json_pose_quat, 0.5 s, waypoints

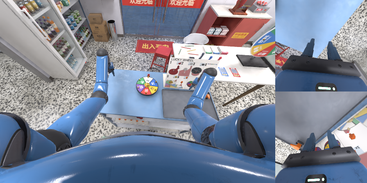R 510 -517 101, 0 0 -100, 66 75 0, 41. L 652 224 164, 0 0 -100, -23 97 0, 44. Base. Camera 97 -2 809, 50 -2 -87, -3 -100 0
{"right": {"position": [0.510, -0.517, 0.101], "rotation": [0.000, 0.355, 0.935, 0.002], "gripper": 0.041}, "left": {"position": [0.652, 0.224, 0.164], "rotation": [0.000, -0.115, 0.993, -0.001], "gripper": 0.044}, "base": [0.000, 0.000, 0.000]}

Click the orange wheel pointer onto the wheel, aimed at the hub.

{"right": {"position": [0.474, -0.673, 0.085], "rotation": [-0.003, 0.071, 0.997, -0.001]}}
